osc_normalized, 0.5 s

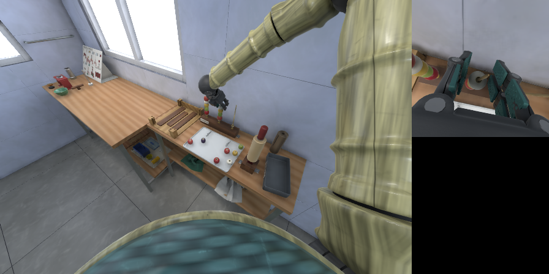R 837 -177 183, 48 -43 -76, -66 -75 1, 41. Head -6 46. Camera 131 -9 641, 69 -7 -72, -10 -99 0

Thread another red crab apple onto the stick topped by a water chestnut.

[-0.266, 0.220, -0.031, 0.000, 0.000, 0.000, 0.27, 0.000, 0.000]
